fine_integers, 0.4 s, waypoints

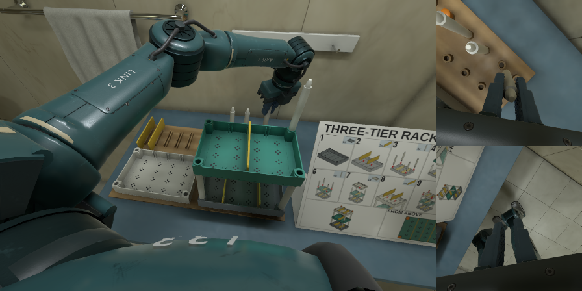R 331 -280 253, 1 1 -100, -43 -90 -1, 14. L 641 143 164, 17 21 -96, 78 -63 0, 16. Base. Head 29 47. Camera 99 38 553, 60 33 -73, 48 -88 0
33057,-27951,25345,-30561,6982,-112,1378,64109,14315,16419,-27087,-12946,-3707,1557,0,0,0,4998,8189

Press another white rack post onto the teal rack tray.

33045,-27967,25346,-30558,6980,-114,1378,62570,7100,28430,-27089,-12943,-3728,0,3,-4,3,4983,8189
